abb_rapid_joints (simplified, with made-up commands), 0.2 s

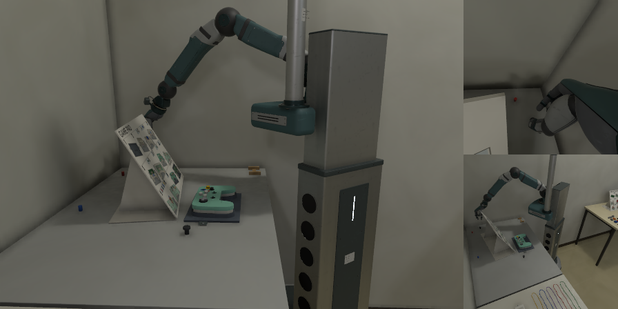R joints -40 53 85 11 30, 547 448 923, -22 21 -95, 95 28 -16, 11, tips 15 28 125, 15 65 125, 6 44 74. Torso joints 717. Base. Camera -790 814 1178, 84 -49 -23, -51 -86 -1
MoveAbsJ [-40.0,53.2,84.7,10.9,29.5], v10, fine, tool0;
g_MoveTo 11.2;
Set_thumb [14.9,28.3,124.6];
Set_index [15.4,65.1,125.4];
Set_middle [6.1,44.0,74.1];
Set_torso [717.5];
Set_base [0.0,0.0,0.0];

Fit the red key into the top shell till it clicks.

MoveAbsJ [-41.7,60.5,71.2,16.7,30.2], v300, fine, tool0;
g_MoveTo 11.0;
Set_thumb [15.1,29.1,124.1];
Set_index [15.0,65.9,126.2];
Set_middle [6.1,44.0,74.2];
